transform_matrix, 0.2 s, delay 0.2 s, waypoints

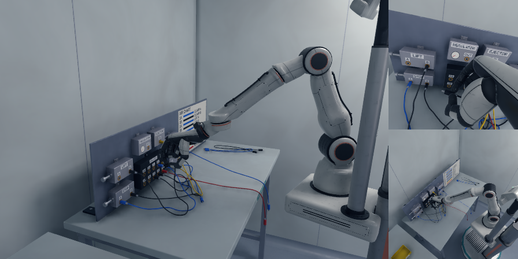R 595 419 1002, 13 42 -90, 99 1 15, 0, tips 25 53 154, 26 79 156, 9 64 88, -14 61 79, -31 60 72. Base. Camera -225 1230 1471, 62 -74 -26, -77 -64 1
matrix: -0.072 0.989 0.132 0.595 0.906 0.010 0.424 0.419 0.418 0.150 -0.896 1.002; gripper: 0.000; thumb: 0.025 0.053 0.154; index: 0.026 0.079 0.156; middle: 0.009 0.064 0.088; ring: -0.014 0.061 0.079; little: -0.031 0.060 0.072
base: 0.000 0.000 0.000

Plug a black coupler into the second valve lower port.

matrix: 0.348 0.875 0.337 0.623 0.834 -0.453 0.315 0.413 0.428 0.171 -0.887 0.985; gripper: 0.001; thumb: 0.028 0.070 0.145; index: 0.029 0.065 0.148; middle: 0.009 0.065 0.089; little: -0.031 0.060 0.073
